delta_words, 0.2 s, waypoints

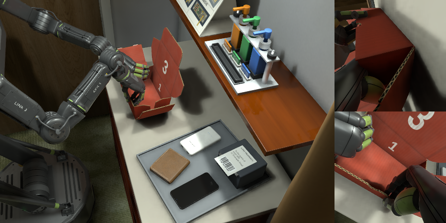R -131 925 944, -22 97 -8, 92 24 32, 0, tips 15 38 124, 21 52 125, 3 53 125, -12 52 121, -27 50 109. L -85 943 1109, 82 51 25, -30 1 96, 0, tips 16 -35 125, 21 -49 125, 4 -49 124, -12 -47 121, -28 -48 109. Base. Camera 1781, 1 72 69, 100 -1 0

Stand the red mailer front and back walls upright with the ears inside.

R right 2 tipaway 0 open 1t501516494i499496499m501496499r500495498l500501500 L left 6 down 10 away 6 ccw 2 tipleft 3 open 1t501480493i499510496m500501499r500501499l500499501 B500500500
